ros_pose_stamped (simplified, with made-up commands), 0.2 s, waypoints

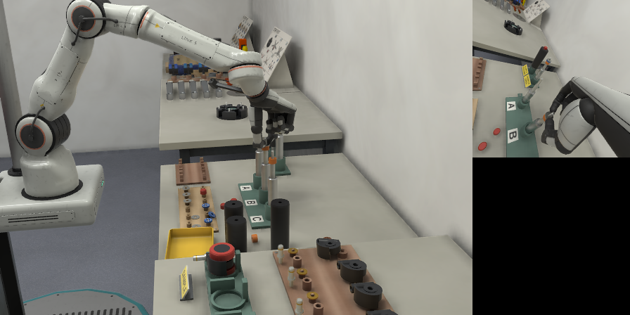R 687 -43 187, 2 3 -100, 66 75 3, 6, tips 25 46 155, 25 84 157, 9 63 94, -14 60 84, -31 58 76. Base. Camera 425 -1483 701, 11 93 -35, 99 -13 -3
pose: {position: {x: 0.6866, y: -0.0428, z: 0.1869}, orientation: {x: 0.350, y: 0.937, z: 0.016, w: 0.006}}
gripper: {position: 0.0063}
thumb: {thumb_x: 0.0246, thumb_y: 0.0457, thumb_z: 0.1551}
index: {index_x: 0.0255, index_y: 0.0835, index_z: 0.1566}
middle: {middle_x: 0.0092, middle_y: 0.0630, middle_z: 0.0937}
ring: {ring_x: -0.0143, ring_y: 0.0596, ring_z: 0.0836}
little: {little_x: -0.0305, little_y: 0.0577, little_z: 0.0757}
base: {forward: 0.0000, left: 0.0000, turn_left: 0.000}

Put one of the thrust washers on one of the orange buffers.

pose: {position: {x: 0.6866, y: -0.0429, z: 0.1874}, orientation: {x: 0.350, y: 0.937, z: 0.016, w: 0.006}}
gripper: {position: 0.0099}
thumb: {thumb_x: 0.0246, thumb_y: 0.0426, thumb_z: 0.1551}
index: {index_x: 0.0250, index_y: 0.0861, index_z: 0.1567}
middle: {middle_x: 0.0092, middle_y: 0.0630, middle_z: 0.0936}
ring: {ring_x: -0.0142, ring_y: 0.0591, ring_z: 0.0839}
little: {little_x: -0.0299, little_y: 0.0573, little_z: 0.0764}
